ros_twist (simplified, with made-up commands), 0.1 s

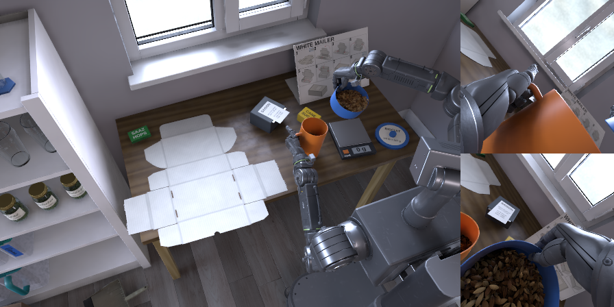R 651 -140 239, -1 2 -100, 93 38 -1, 0, tips 14 33 105, 17 44 106, 4 42 105, -10 38 102, -24 40 92. L 593 35 132, 68 -72 12, -72 -69 -7, 0, tips 45 -84 65, 19 -38 47, 4 -37 44, -10 -35 39, -24 -36 47. Base. Camera -175 559 1261, 55 -16 -82, -33 -94 -3

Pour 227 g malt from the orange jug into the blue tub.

right_twist: {linear: {x: -0.010, y: -0.042, z: -0.084}, angular: {x: -0.05, y: 0.15, z: -0.05}}
right_gripper: {position: 0.000}
right_thumb: {thumb_x: 0.000, thumb_y: 0.000, thumb_z: 0.000}
right_index: {index_x: 0.000, index_y: 0.000, index_z: 0.000}
right_middle: {middle_x: 0.000, middle_y: 0.000, middle_z: 0.000}
right_ring: {ring_x: 0.000, ring_y: 0.000, ring_z: 0.000}
right_little: {little_x: 0.000, little_y: 0.000, little_z: 0.000}
left_twist: {linear: {x: 0.000, y: 0.000, z: 0.000}, angular: {x: 0.00, y: 0.00, z: 0.00}}
left_gripper: {position: 0.000}
left_thumb: {thumb_x: 0.000, thumb_y: 0.000, thumb_z: 0.000}
left_index: {index_x: 0.000, index_y: 0.000, index_z: 0.000}
left_middle: {middle_x: 0.000, middle_y: 0.000, middle_z: 0.000}
left_ring: {ring_x: 0.000, ring_y: 0.000, ring_z: 0.000}
left_little: {little_x: 0.000, little_y: 0.000, little_z: 0.000}
cmd_vel: {linear: {x: 0.000, y: 0.000}, angular: {z: 0.00}}
